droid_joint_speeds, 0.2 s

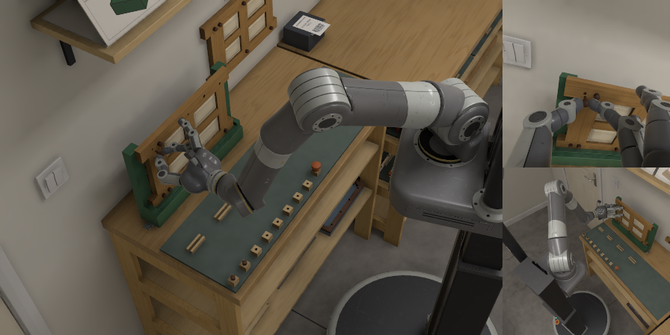R joints -44 57 -19 110 78 -72 96, 743 125 265, 93 -35 -13, -33 -93 19, 7, tips 0 -17 175, 30 94 176, 0 13 177, -30 94 177. Torso joints 954. Base. Camera 113 1133 1505, 24 -62 -75, -95 -31 -5

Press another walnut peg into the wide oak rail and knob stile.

[0.01, 0.01, 0.00, -0.02, 0.00, 0.01, -0.02, 1.00, 0.000, 0.000, 0.000, 0.000, 0.000, 0.000, 0.000, 0.000, 0.000, 0.000, 0.000, 0.000, 0.000, 0.000, 0.000, 0.00]
